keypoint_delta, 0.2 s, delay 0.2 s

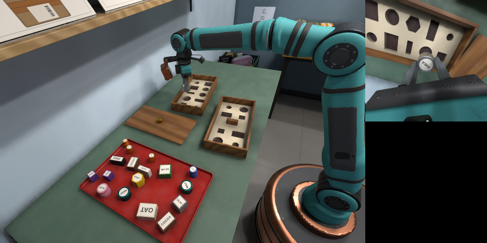R -18 481 826, 0 100 0, 15 0 -99, 42. Base. Camera 584, -5 66 75, 100 7 0

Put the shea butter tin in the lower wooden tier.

R501514503501500492499500511 B500500500
